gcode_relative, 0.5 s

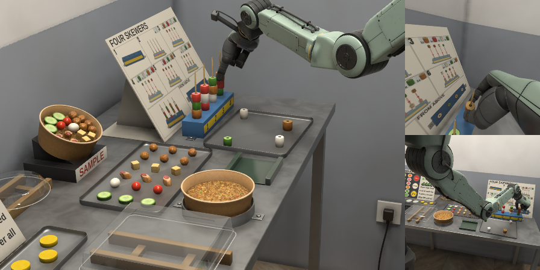R 885 -17 111, 31 28 -91, 66 -75 0, 9, tips 21 36 149, 21 74 150, 8 54 76, -13 52 68. Base. Camera -542 1154 672, 73 -56 -38, -62 -79 -2

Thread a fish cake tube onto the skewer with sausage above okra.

G91 G1 X-0.5 Y0.0 Z0.0 A0.0 B0.0 C0.0 S16.9
M100 (thumb) -0.9 -14.1 2.2
M100 (index) -1.3 15.2 2.7
M100 (middle) 0.0 -0.1 1.2
M100 (ring) 0.0 0.4 1.0
